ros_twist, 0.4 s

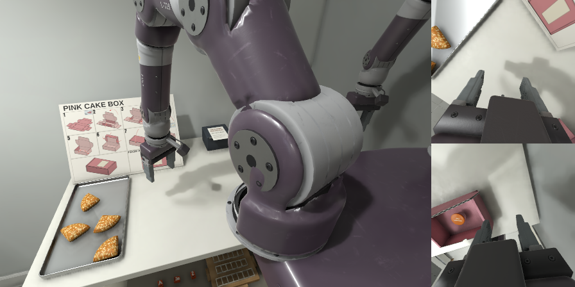R 415 -322 1067, 0 1 -100, -19 -98 0, 50. L 464 345 983, 16 7 -99, 59 -81 3, 71. Base. Camera -102 312 1418, 82 -22 -53, -26 -97 -1

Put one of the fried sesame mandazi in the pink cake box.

right_twist: {linear: {x: 0.000, y: 0.001, z: 0.000}, angular: {x: 0.00, y: 0.00, z: 0.00}}
right_gripper: {position: 0.050}
left_twist: {linear: {x: 0.037, y: 0.299, z: -0.004}, angular: {x: 0.07, y: -0.03, z: 0.15}}
left_gripper: {position: 0.075}
cmd_vel: {linear: {x: 0.000, y: 0.000}, angular: {z: 0.000}}
